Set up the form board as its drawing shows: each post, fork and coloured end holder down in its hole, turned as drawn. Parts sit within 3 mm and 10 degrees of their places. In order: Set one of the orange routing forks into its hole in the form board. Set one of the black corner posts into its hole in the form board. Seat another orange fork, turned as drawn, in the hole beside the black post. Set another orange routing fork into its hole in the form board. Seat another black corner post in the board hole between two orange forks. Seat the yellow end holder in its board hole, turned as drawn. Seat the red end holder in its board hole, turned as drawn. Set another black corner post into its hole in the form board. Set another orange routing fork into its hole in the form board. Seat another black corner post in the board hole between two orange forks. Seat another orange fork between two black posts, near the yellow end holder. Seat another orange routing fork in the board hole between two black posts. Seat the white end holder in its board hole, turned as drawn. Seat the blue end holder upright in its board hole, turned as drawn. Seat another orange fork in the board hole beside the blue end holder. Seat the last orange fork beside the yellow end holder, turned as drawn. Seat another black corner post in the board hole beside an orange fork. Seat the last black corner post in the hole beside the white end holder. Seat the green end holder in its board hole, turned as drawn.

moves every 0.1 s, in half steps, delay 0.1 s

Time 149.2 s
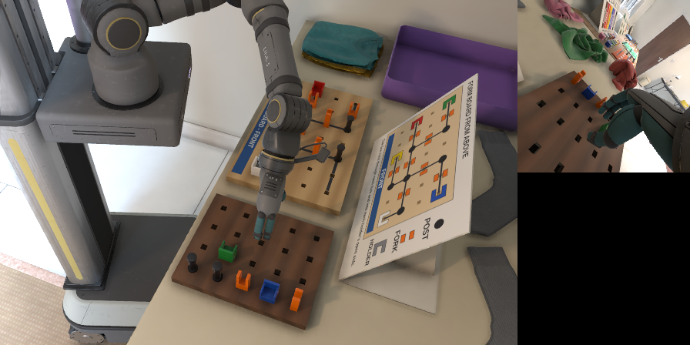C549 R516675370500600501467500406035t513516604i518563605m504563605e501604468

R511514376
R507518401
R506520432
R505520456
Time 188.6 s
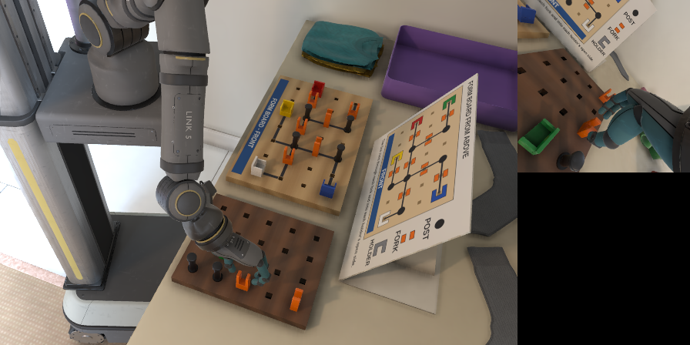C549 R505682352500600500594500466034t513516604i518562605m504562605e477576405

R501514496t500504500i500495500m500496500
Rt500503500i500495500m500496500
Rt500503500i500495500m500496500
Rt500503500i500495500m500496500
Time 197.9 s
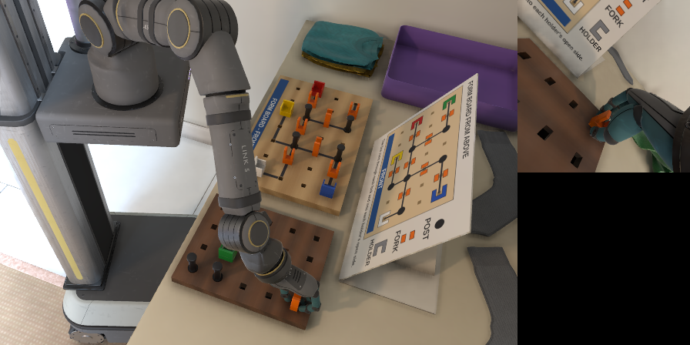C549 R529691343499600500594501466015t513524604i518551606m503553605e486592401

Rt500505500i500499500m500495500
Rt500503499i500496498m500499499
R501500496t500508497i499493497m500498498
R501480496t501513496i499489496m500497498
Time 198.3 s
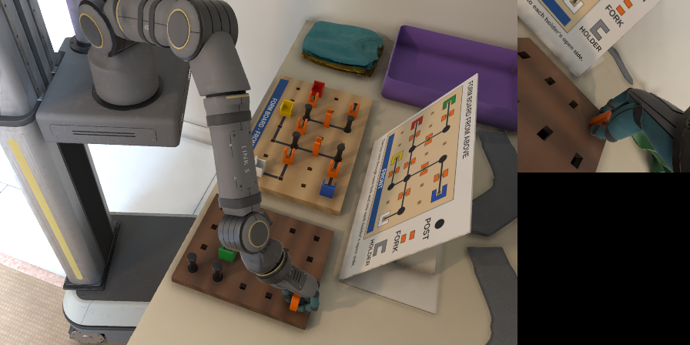C549 R530691343500600500594500466011t513526605i518550606m503550606e486592401

R501454499500502500500t501514495m500496498
R502420510500514500500
R500404527500530500500
R501416564501540499500
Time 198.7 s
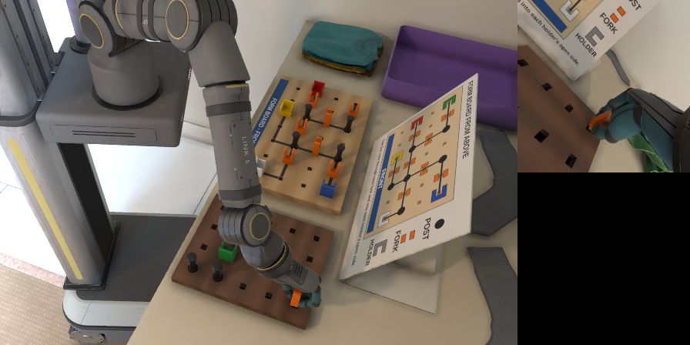C549 R529685343500600500593500464009t513527604i517548606m503550605e485588403

R501444599501546499500i500489496
R499474627500546500500
R498492640501546501500
R494502645502546504500
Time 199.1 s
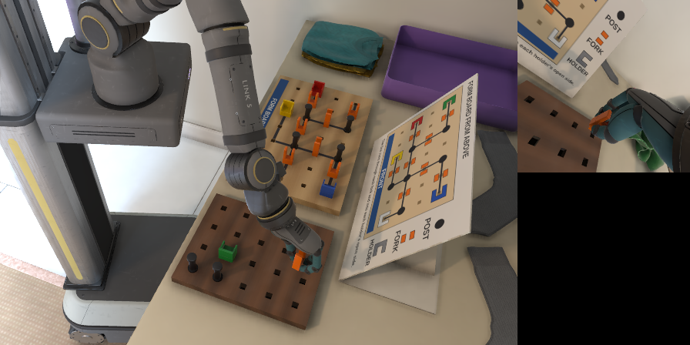C549 R530673357501600500582499443009t513527604i518548606m503550605e483572417

R493506646503548503500
R494504645501548501500
R496502643500548500500
R498500640500548500500
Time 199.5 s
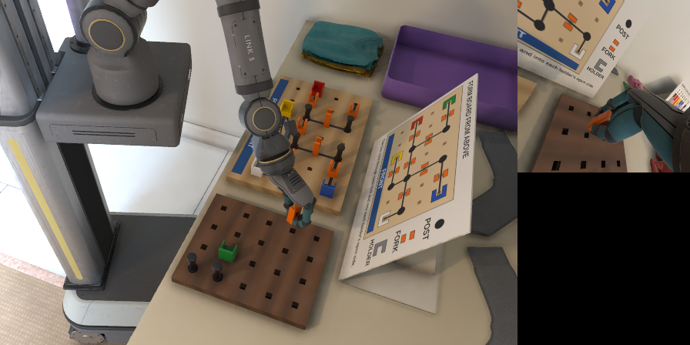C549 R529673381500600500564500423009t513527604i519548606m503550605e484566439

R498500640500548500500
R498502643500546500500
R499502646500546500500e443522632
R499504646500546500500e439522610
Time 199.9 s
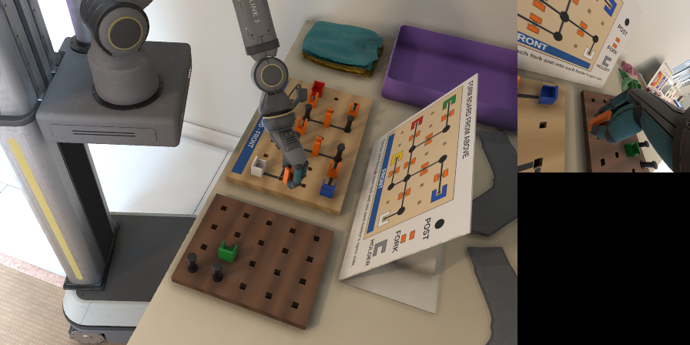C549 R528673405500600500541500409009t512527604i519548606m503550605e481568465

R499502646500546500500e441520590
R497502644500546500500
R497502644500546500500
R497504644501546501500
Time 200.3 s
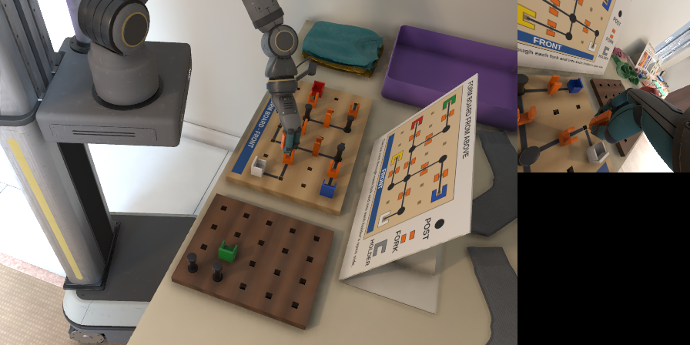C549 R528673429500600500516500401009t512527604i519548606m503550605e473571480

R497508642501546501500t503513496i498490496
R495526632501546501500
R496546613501546501500
R497562577501542501500
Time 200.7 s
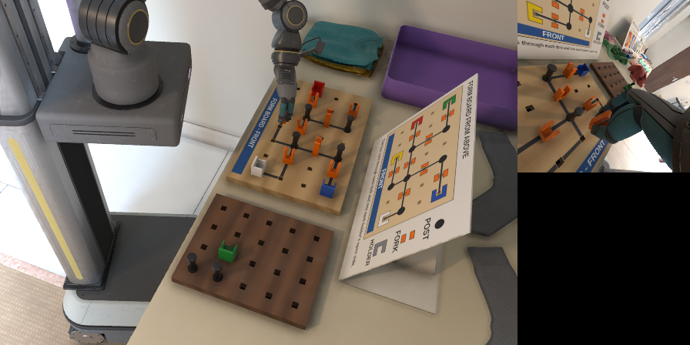C549 R527674452501600500489500401009t513527604i518548606m503549605e469576488

R500564538501536501500
R499554510501524501500
R501538499
R500522497
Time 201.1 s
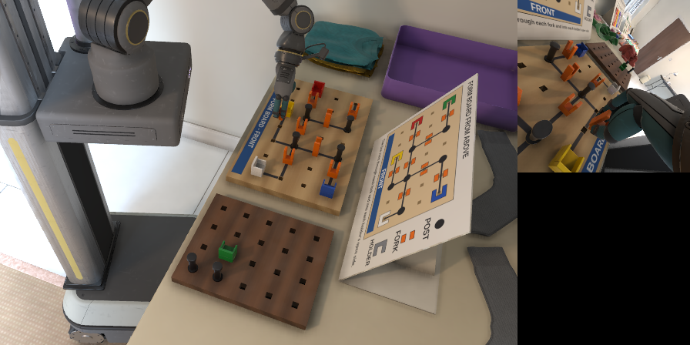C549 R527683462500600500468500405009t513527604i517548606m503549605e473586492

hold
hold
hold
hold
R501506496499500499500
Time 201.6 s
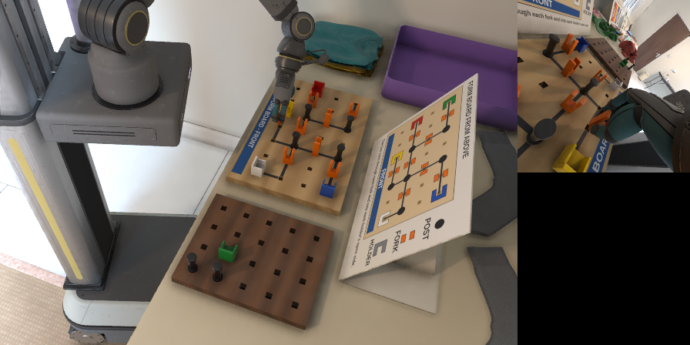C549 R527686462500600500466500406009t513527604i517548606m503549605e475587492

R501510496497498497500
R501514496
R501514496
R500514497t501513496
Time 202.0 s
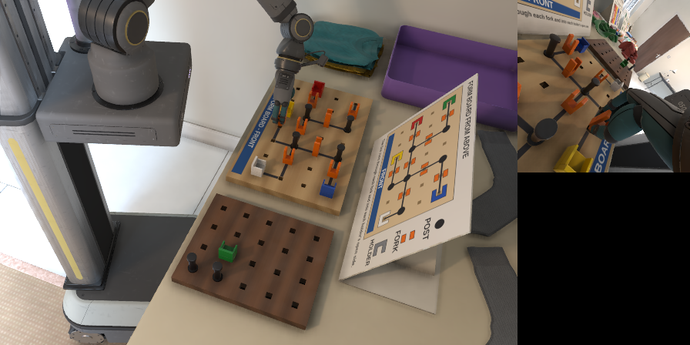C549 R527687462501600499467499406009t513527604i517548606m503549605e474588493

R501514499
R501516499
R500516497
R500516497
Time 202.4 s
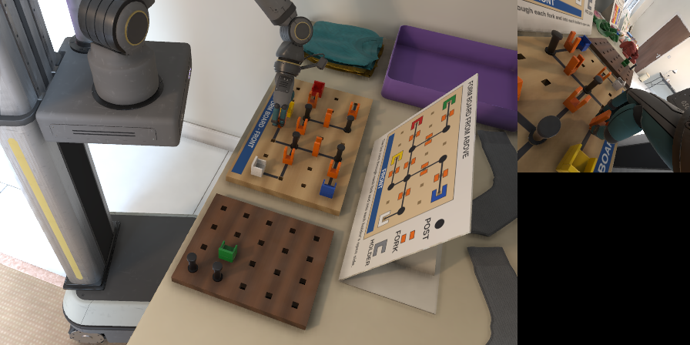C549 R527689462501600499467499406009t513527604i517548606m503549605e475590493

R500514497
R501512499
Rt501510497i500492497m500497499
Rt500503499i500497499m500499500
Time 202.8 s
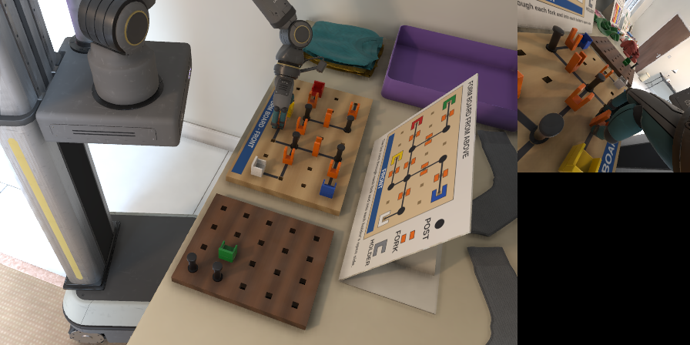C549 R527691462501600499467499406009t513527604i517548606m503549605e476591493

R500502497t500499500i500501500m500501500
Rt500499500i500501500m500501500
Rt500498500i500502500m500502500
Rt500498500i500502500m500503500
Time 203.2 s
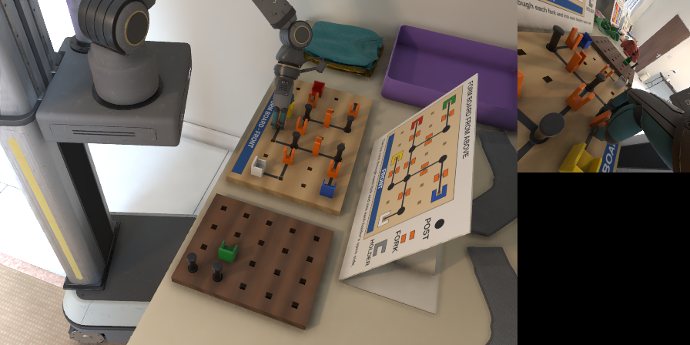C549 R527691462501600499467499406013t512525604i517550606m503550605e476591493

Rt500495500i500507500m500506500
Ri500508500m500506500
Rt500498500
hold
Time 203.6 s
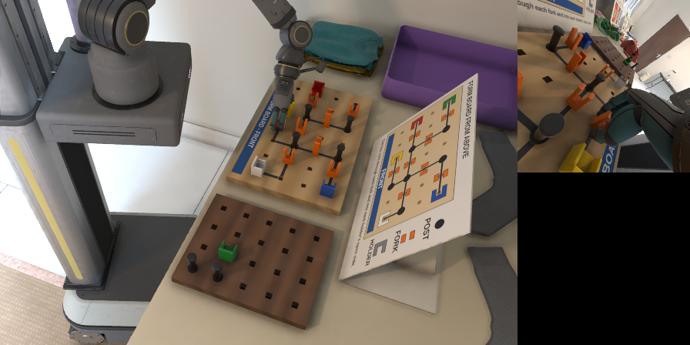C549 R527691462501600499467499406023t512520604i517556606m503556605e476591493

hold
Ri500500499
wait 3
R500472497
R498442493t500499500i500501500m501502500
R491414475
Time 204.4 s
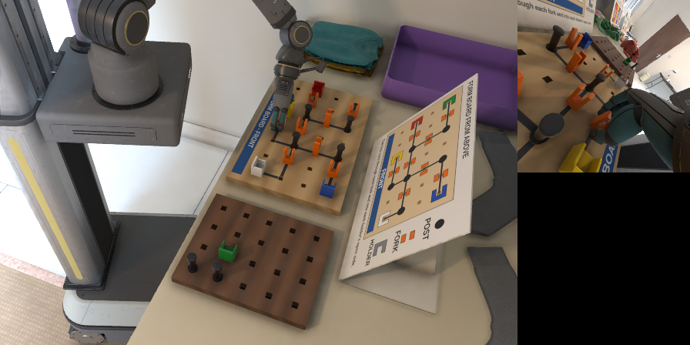C549 R527691462501600499467499406024t512521604i517558605m503557605e476591493

R478408450
R464430415m500501500
R450460389501502501500
R443488371
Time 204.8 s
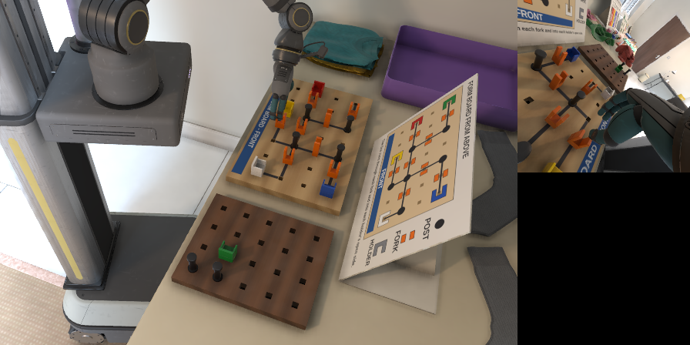C549 R525677456501600499467499406026t512520604i517559605m504559605e471580490

R440498365
R439502362
R439502362
R439502362
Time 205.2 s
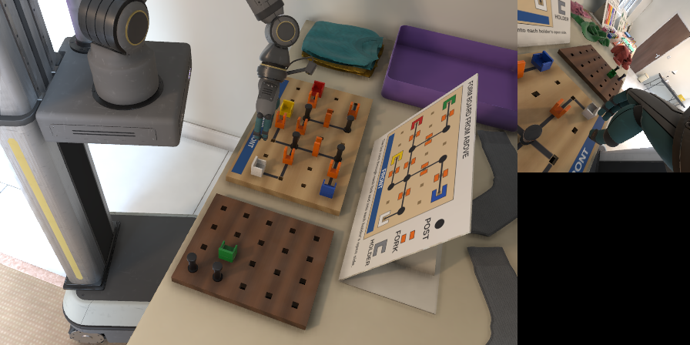C549 R515675435501600500466500406026t512520604i517559605m504559605e471573484

R438504364
R438504364
R439504362
R441502364
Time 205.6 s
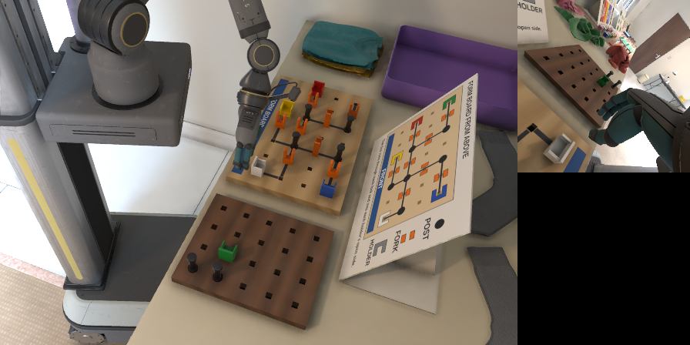C549 R504675412501600500466500406026t512520604i517559605m504559605e476571477

R441502364
R439502362
R439504362500502500500
R439508362
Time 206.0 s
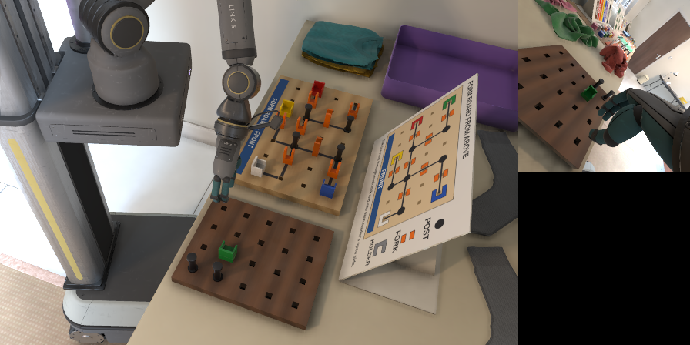C549 R494674390501600500466500406026t512520604i517559605m504559605e484570464

R443510368
R447514386
R458516407499500501500
R472518436
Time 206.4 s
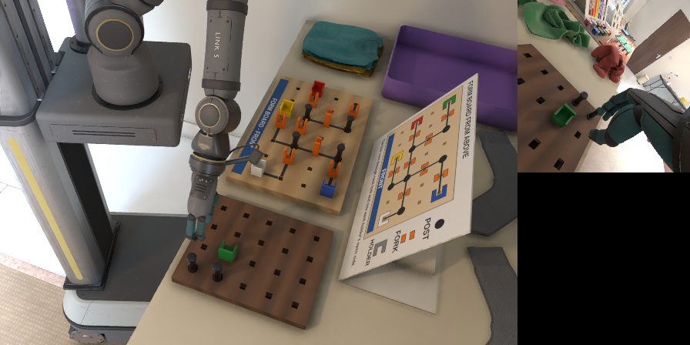C549 R485675369501600500466501406026t512520604i517559605m504559605e489570444

R483520460
R491516478
hold
hold
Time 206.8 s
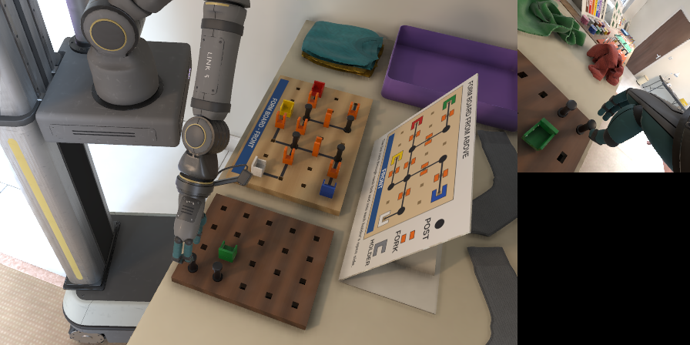C549 R481678361500600500466500406026t512520604i517559605m504559605e490573436

hold
hold
R501520499
R501536499
R501546499
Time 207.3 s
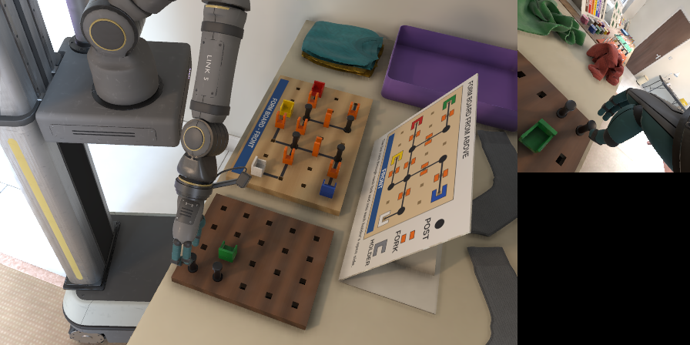C549 R480679361500600500466500406026t512520604i517559605m504559605e491573435

R501542496t500502500i500499500m500498500
R501532496t500504500i500497500m500495500
R500524497
Rt500504500i500497500m500495500
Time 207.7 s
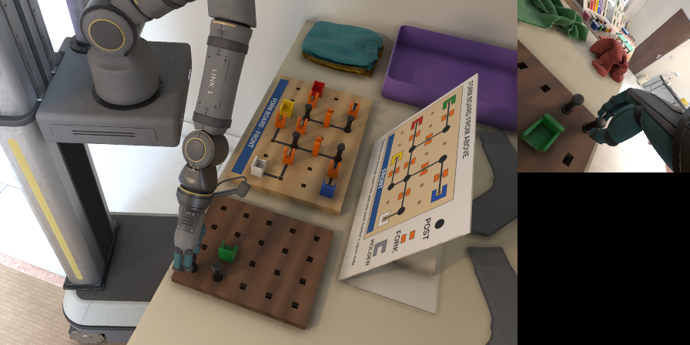C549 R481685360500600500466500406022t512522604i517557605m504557605e494578433

Rt500503500i500497500m500495500
Rt500503500i500497500m500495500
Rt500503500i500497500m500495500
Rt500504500i500497500m500495500
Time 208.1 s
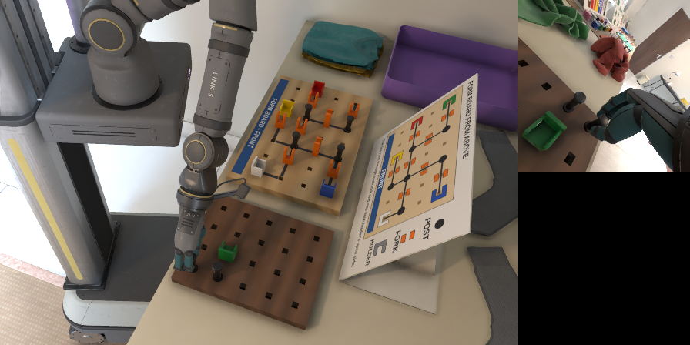C549 R480686361500600500466500406014t512526604i517554605m504551605e495579433

Ri500497500m500495500
Rt500504500i500497500m500495500
R501500496t500499500i500497500m500499500
R501480496i500496500
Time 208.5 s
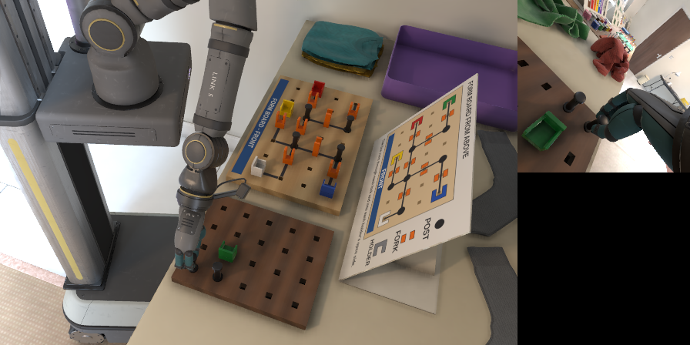C549 R480686361500600500466500406008t513528605i517551605m504546606e495579433

R501452499t500503499i500499500m500498499
R507420510t501509498i500499499m500497499
R514404526t501508498
R529420563i500498499
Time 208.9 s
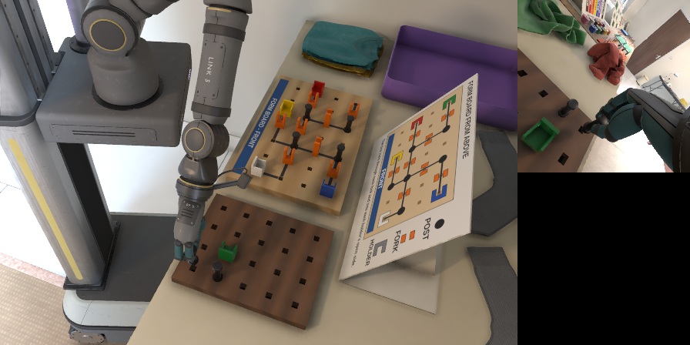C549 R481677361500600499466500406006t513529604i518550605m504546606e492574435

R545448596i500496499m500497499e450458622
R557478621t500506498i500495498m500497498e457480629
R563494629e455492625
R562502631t500507498e454502618
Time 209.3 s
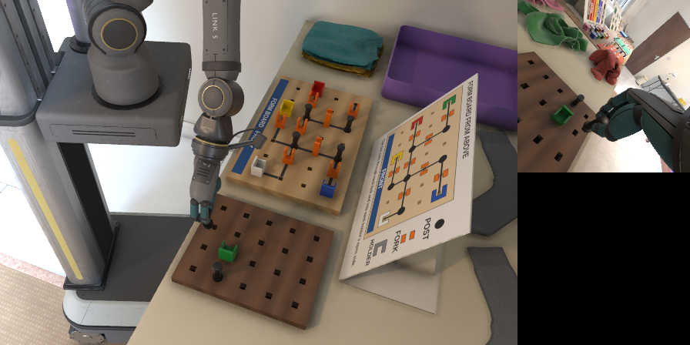C549 R488668377500600499466500406005t513530604i518550605m503545605e484566451

R563504632e449504608
R562504633e444506596
R563504632503500500500e444508584
R563504632e446510573
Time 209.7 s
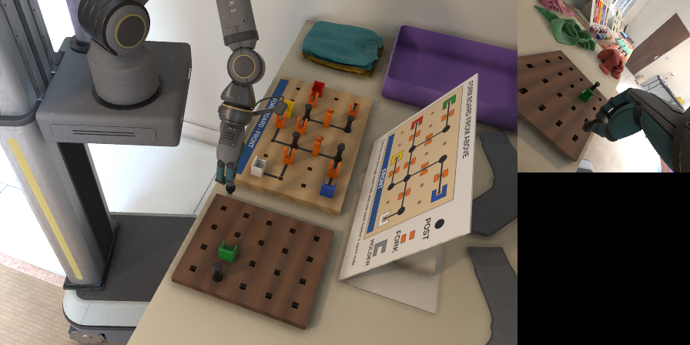C549 R498668399500600499466499406005t513530604i518551604m503545605e477566468

R565504633e453512563
R563504635
R563504635
R562504633
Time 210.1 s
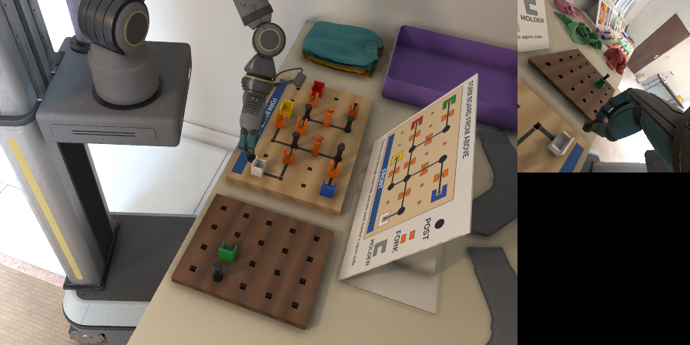C549 R509668421500600500466500406005t513530604i518551605m503545605e470568478

R562506631
R559524622
R552544608
R535560574
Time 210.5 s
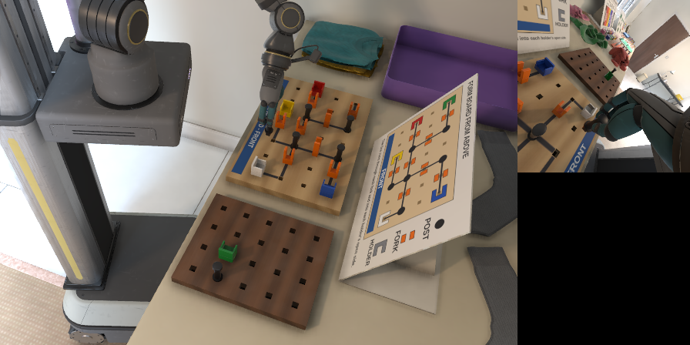C549 R519669442500600500466500406005t513530604i518551605m503545605e468572485

R520564537
R506554511
R501540499t499506498
R500524497t499504499i499497499m500499500
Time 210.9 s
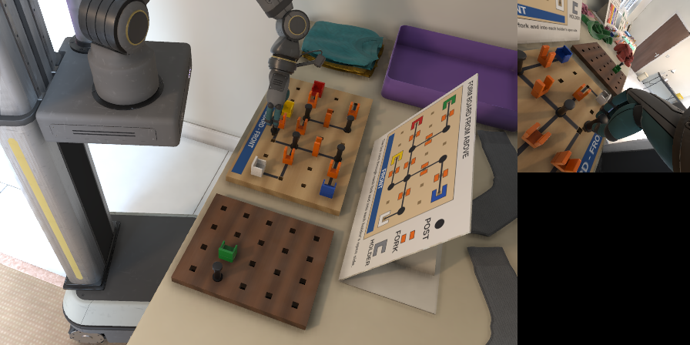C549 R522679450500600500466500406005t513530604i518551605m503545605e472580489

hold
hold
hold
hold
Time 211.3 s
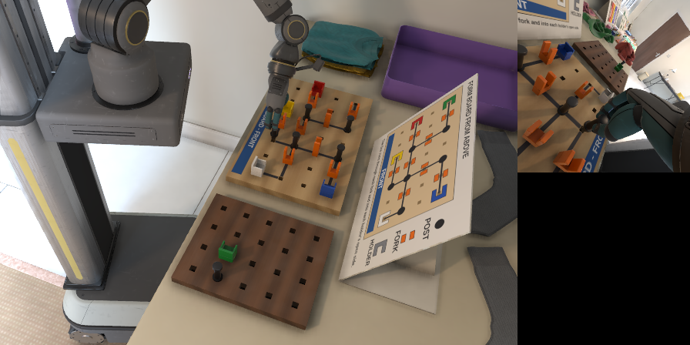C549 R522681450500600500466500406006t512530604i517551604m503545605e473581490

R501504499500496500500
R500508497497492500500
R499512499497488500500
R499516499
R499516499
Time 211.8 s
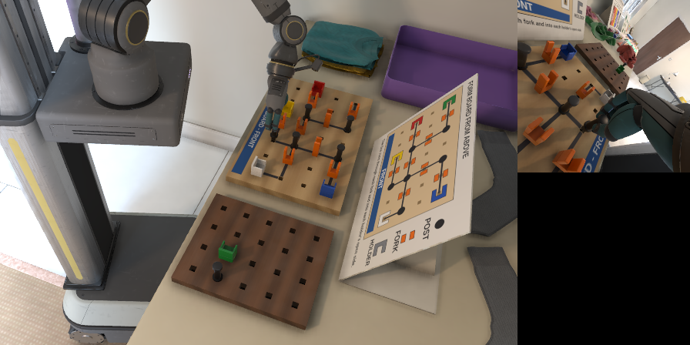C549 R522682450500600499470499405006t512530604i517551604m503545605e472582490

R500516497
R501514499
R501516499
R501516499
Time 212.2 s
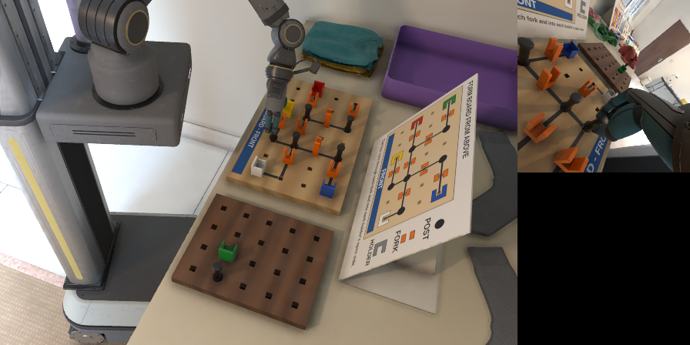C549 R522684450500600499471499404006t512530604i517551604m503545605e473583491

R500516497
R500514497
hold
hold
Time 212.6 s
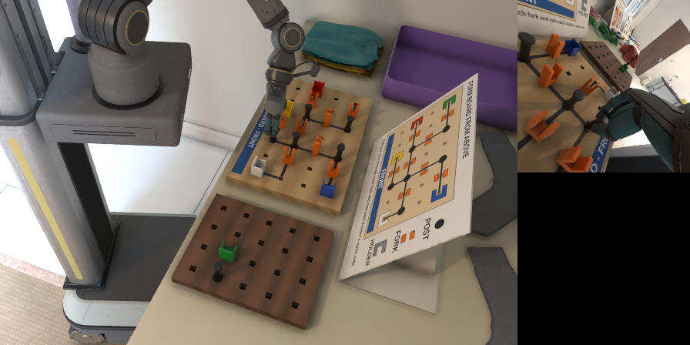C549 R522686450500600499471499404006t512530604i517551604m503545605e474585491

hold
Rt500504499
Rt500501500i500499500m500499500
Rt500499500i500501500m500501500
Rt500499500m500502500
Rt500498500i500502500m500503500
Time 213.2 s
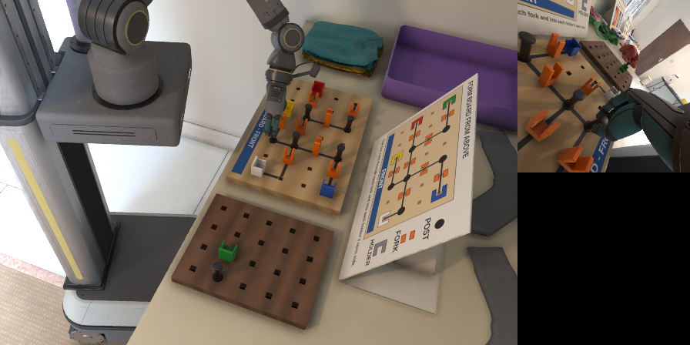C549 R522686450500600499471499404007t512529604i517551605m503545605e474585491

Rt500498500i500503500m500503500
Rt500495500i500506500m500506500
Rt500493500i500508500m500511500
Rt500493500m500510500
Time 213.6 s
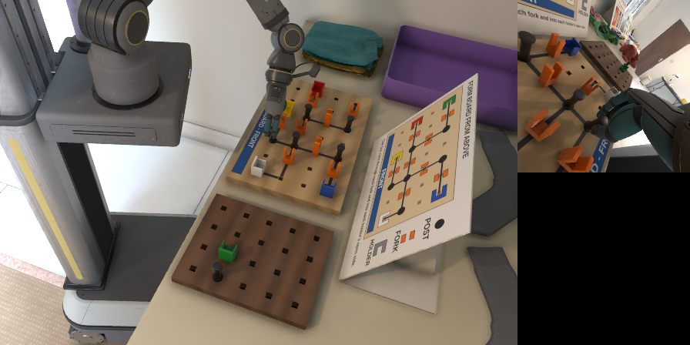C549 R522686450500600499471499404013t512526604i517554605m503549605e474585491

Ri500502501
hold
Rt501499500
hold
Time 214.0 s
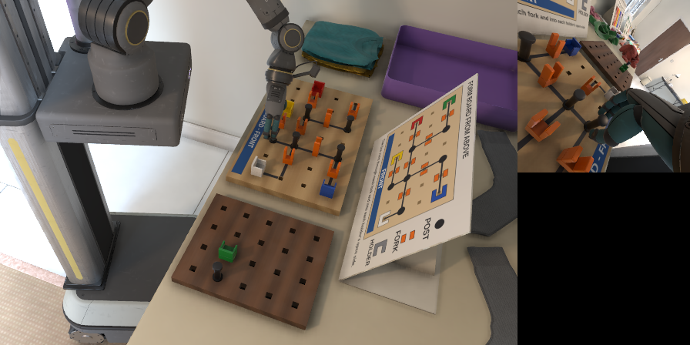C549 R522686450500600499471499404027t512520604i517560605m503559605e474585491

hold
R500476497
R498450490
R489432459
R479438423500502500500
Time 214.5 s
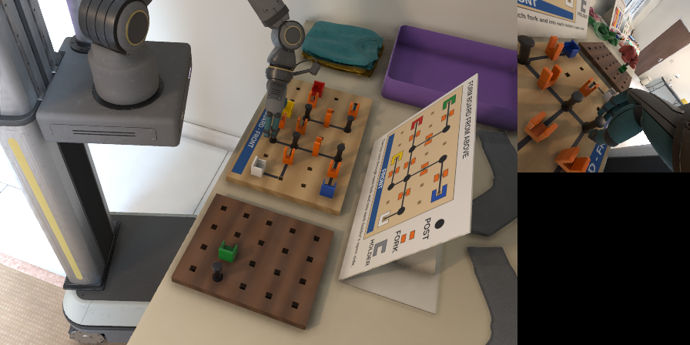C549 R522683449500600499471499404027t513520604i517559606m503559605e472583491

R467460388
R464480371
R459496364500502500500
R461500363500502500500
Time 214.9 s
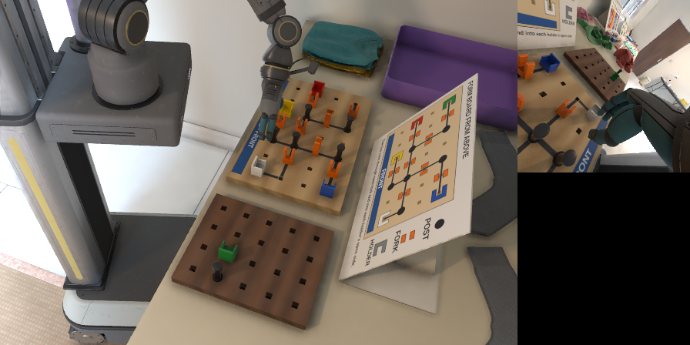C549 R517675435500600499470499405027t513520604i517559606m503559605e471575485

R458504363
R458502363500502500500
R458504363500502500500
R459502361
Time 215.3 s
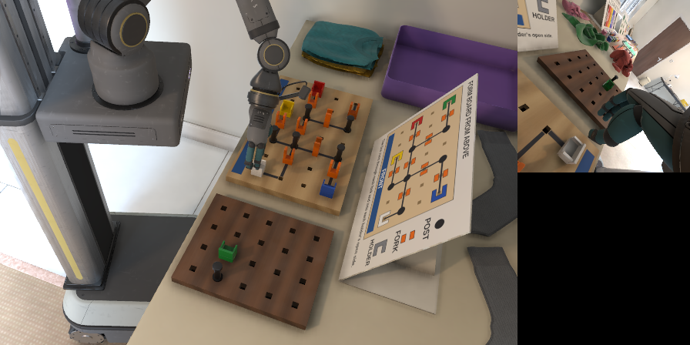C549 R511675413500600500469500405027t513520604i517559606m503559605e478573477

R461504363499502501500
R461504363500504500500
R461504363
R459504361
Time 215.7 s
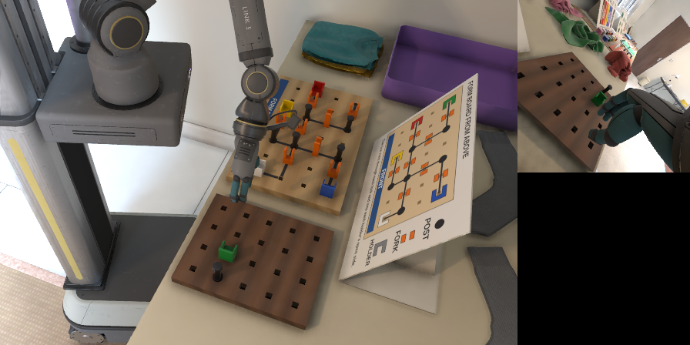C549 R504675391500600500468500405027t513520604i517559606m503559605e486573465

R459506364500502500500
R460510370
R466514390
R473516412500502500500
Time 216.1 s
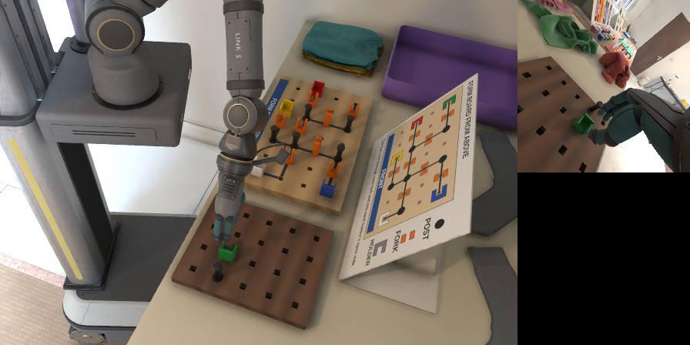C549 R497675369500600500467500406027t513520604i517559606m503559605e491573446

R483518438
R490518461
R495514479
hold
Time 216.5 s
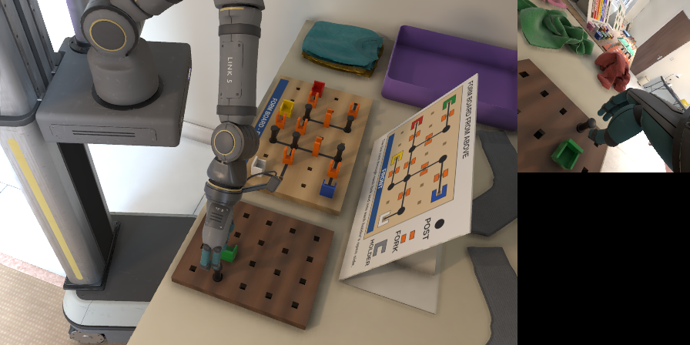C549 R493677357500600501466501406027t513520604i517559606m503559605e493576435

hold
R500504497
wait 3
R500520497
R500536497
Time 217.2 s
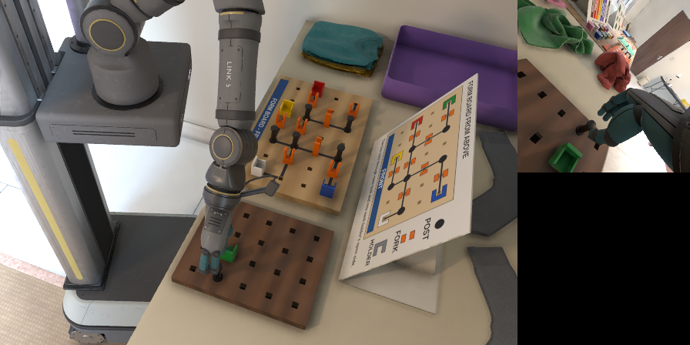C549 R493678356500600500466500406027t513520604i517559606m503559605e493576434

R500544497
R503542497t500503500i500496500m500497500
R503532497t500505500i500494500m500495500
R503524497i500494500
